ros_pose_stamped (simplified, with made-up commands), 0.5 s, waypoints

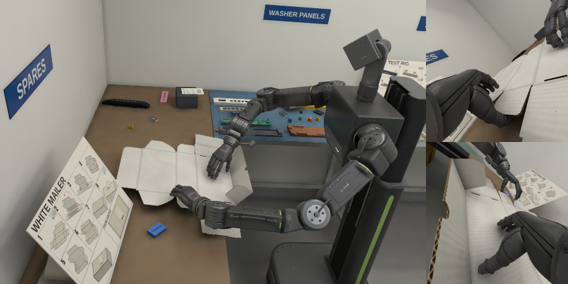R 535 -20 814, 11 14 -98, 61 77 18, 81, tips 13 -8 103, 18 89 104, 3 90 105, -11 90 102, -24 88 86. L 683 186 837, 35 -49 -80, -47 65 -60, 60, tips 11 -3 105, 18 -74 106, 3 -75 105, -11 -75 102, -23 -77 91. Base. Camera 713 1239 1709, -9 -85 -51, -99 6 8
right_pose: {position: {x: 0.5347, y: -0.0204, z: 0.8144}, orientation: {x: 0.325, y: 0.942, z: 0.084, w: 0.028}}
right_gripper: {position: 0.0806}
right_thumb: {thumb_x: 0.0129, thumb_y: -0.0077, thumb_z: 0.1035}
right_index: {index_x: 0.0177, index_y: 0.0891, index_z: 0.1042}
right_middle: {middle_x: 0.0034, middle_y: 0.0900, middle_z: 0.1055}
right_ring: {ring_x: -0.0106, ring_y: 0.0902, ring_z: 0.1021}
right_little: {little_x: -0.0236, little_y: 0.0879, little_z: 0.0857}
left_pose: {position: {x: 0.6833, y: 0.1861, z: 0.8370}, orientation: {x: -0.292, y: 0.902, z: -0.303, w: 0.098}}
left_gripper: {position: 0.0595}
left_thumb: {thumb_x: 0.0109, thumb_y: -0.0026, thumb_z: 0.1047}
left_index: {index_x: 0.0175, index_y: -0.0744, index_z: 0.1056}
left_middle: {middle_x: 0.0032, middle_y: -0.0751, middle_z: 0.1054}
left_ring: {ring_x: -0.0107, ring_y: -0.0753, ring_z: 0.1019}
left_little: {little_x: -0.0229, little_y: -0.0767, little_z: 0.0911}
base: {forward: 0.0000, left: 0.0000, turn_left: 0.000}

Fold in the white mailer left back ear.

right_pose: {position: {x: 0.5324, y: -0.0180, z: 0.8103}, orientation: {x: 0.326, y: 0.944, z: -0.052, w: -0.017}}
right_thumb: {thumb_x: 0.0128, thumb_y: -0.0092, thumb_z: 0.1037}
right_index: {index_x: 0.0178, index_y: 0.0890, index_z: 0.1043}
right_middle: {middle_x: 0.0035, middle_y: 0.0898, middle_z: 0.1055}
right_ring: {ring_x: -0.0106, ring_y: 0.0899, ring_z: 0.1022}
left_pose: {position: {x: 0.6835, y: 0.1725, z: 0.8570}, orientation: {x: -0.292, y: 0.902, z: -0.303, w: 0.099}}
left_gripper: {position: 0.0571}
left_thumb: {thumb_x: 0.0130, thumb_y: -0.0046, thumb_z: 0.1047}
left_index: {index_x: 0.0175, index_y: -0.0741, index_z: 0.1055}
left_middle: {middle_x: 0.0032, middle_y: -0.0754, middle_z: 0.1054}
left_ring: {ring_x: -0.0107, ring_y: -0.0756, ring_z: 0.1019}
left_little: {little_x: -0.0231, little_y: -0.0767, little_z: 0.0908}
